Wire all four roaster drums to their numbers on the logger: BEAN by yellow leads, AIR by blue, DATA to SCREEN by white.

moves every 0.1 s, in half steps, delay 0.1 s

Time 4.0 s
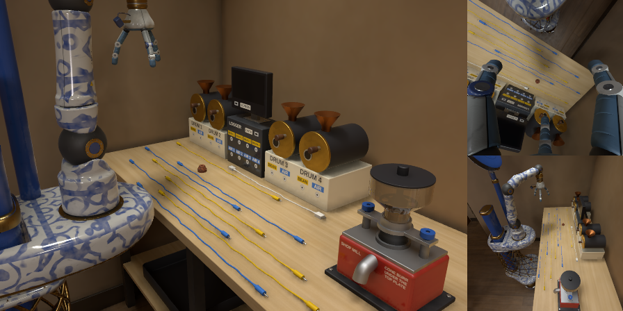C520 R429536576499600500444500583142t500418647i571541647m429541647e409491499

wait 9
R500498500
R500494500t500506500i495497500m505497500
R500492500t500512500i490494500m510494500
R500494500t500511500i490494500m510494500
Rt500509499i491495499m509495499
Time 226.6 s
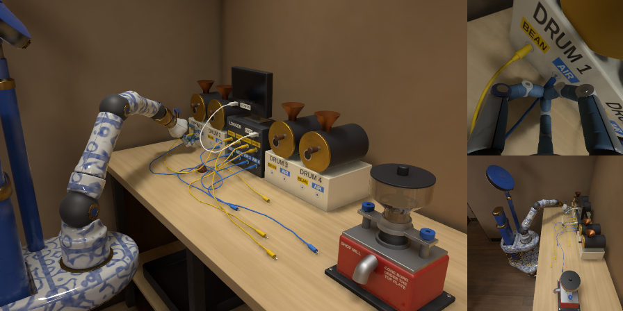C520 R454637689552567553577489437001t500490633i505502630m492506633e403574579

hold
Ri493496495
hold
hold
hold
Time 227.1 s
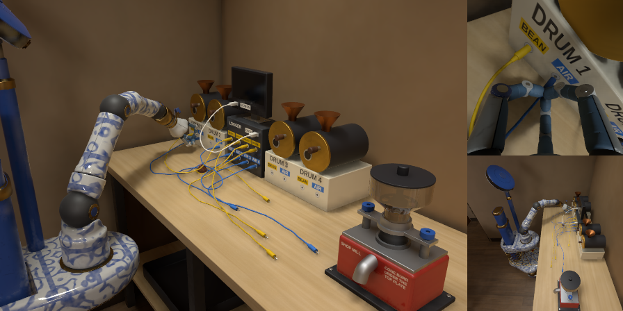C520 R455637689552567553577489437001t500490633i504502630m492506633e403575579

hold
Rt500506496i496498497m508495494
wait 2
R504500502t500507495i494497496m509494493
R507500503t500510493i491495493m512492490
R508500506t500511492i490494492m514491488
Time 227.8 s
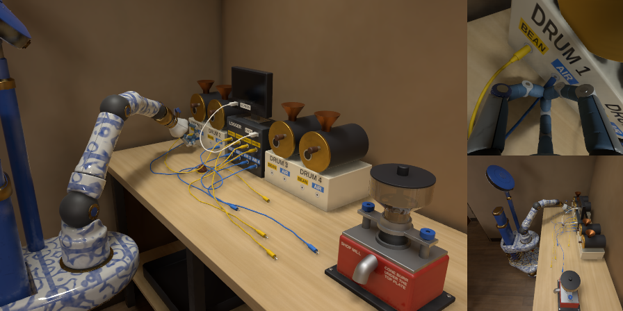C520 R455637690552567553577489437001t500490633i504502630m492506633e404575580

R510500506t500512491i488493490m516490486
R512500507t500514490i487493489m517489485
R515502506m518489484
R517502507i487492489
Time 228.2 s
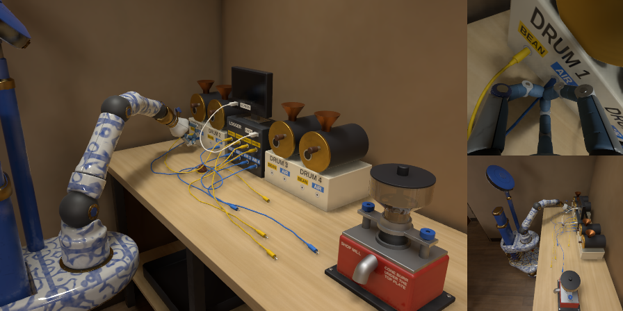C520 R455637691552567553577489438001t500490633i504502630m491505633e404576580

R518502509
hold
hold
R513504505
hold
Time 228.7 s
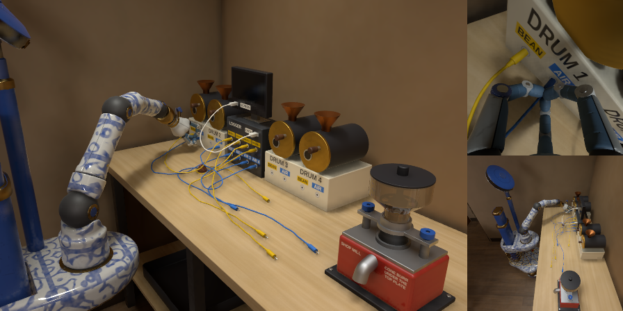C520 R456637691552567553577489438001t500490633i504502629m491505633e405576581

hold
R506502500
R500502496t500514490i487492489
Rt500509492i492496493m513492488
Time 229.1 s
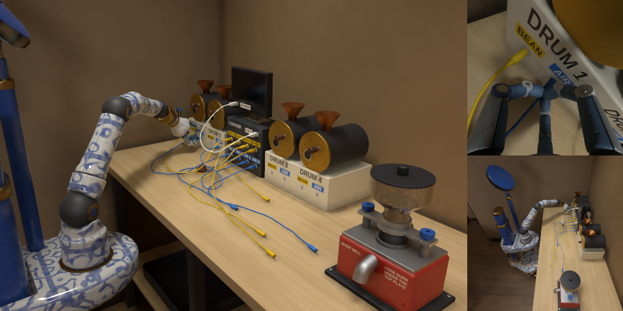C520 R456637691552567553577489438001t500490633i504502630m491505633e405576580

Rt500500497i503502499m502498495
Rt500494499i510506502m495503498
Rt500493500i511507503m493503500
Rt500492501m493504501
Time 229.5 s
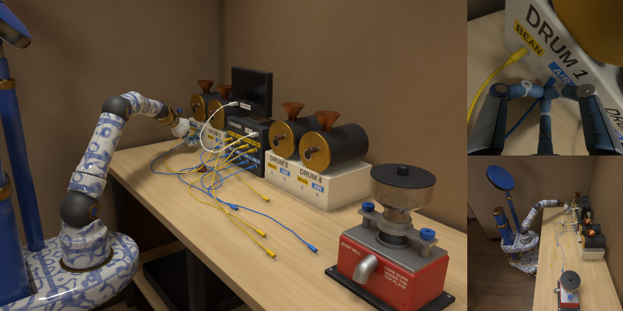C520 R457637690553567553577489437004t500488631i507504629m491506631e404576580

Rt500497501m496502501
hold
Rt500501500
hold
R498498499
R497498497
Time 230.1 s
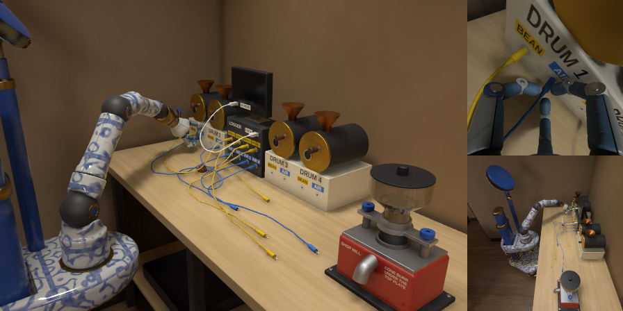C520 R456637690552567553577489437020t500482633i515509632m485509632e404576580

R496496494t500497500i503501500m498501500
R487488484500502500500t500495500i505502500m496502500
R475480470499506502500t500495500i504502500m496502500
R471474456499512502500
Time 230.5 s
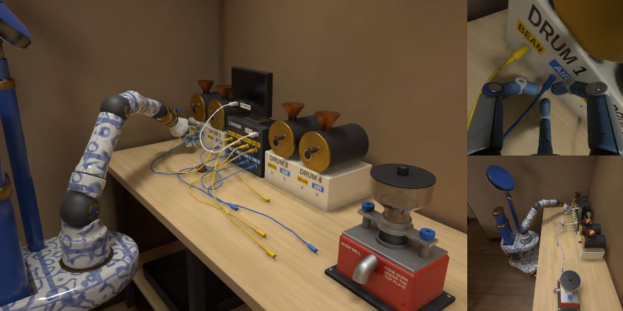C520 R456636689553567553577489437022t500481633i517509632m484510632e403574579

R472472441498518504500
R474470422498526506500
R478470407495530507500
R483470394495534507500
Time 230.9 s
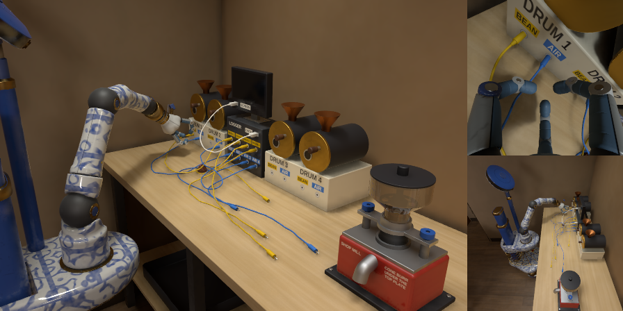C520 R449630676557568545568491427029t500477633i520511632m480511632e397566570

R491474386495536507500
R495476379495538507500
R501478377494538508500
R505480377493538508500
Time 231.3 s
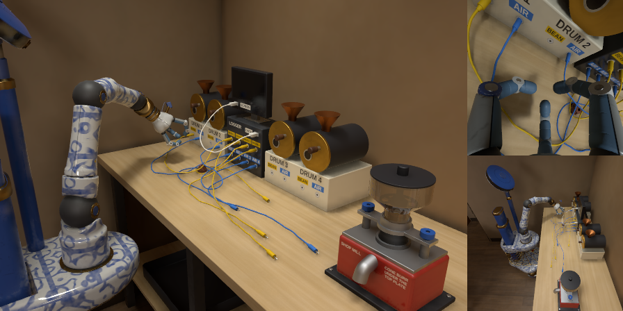C520 R447625655563572531551492415030t500477633i520511632m480511632e391559556

R511484379491538507500
R515486379493538508500
R518488378493538508500
R524488378491538507500
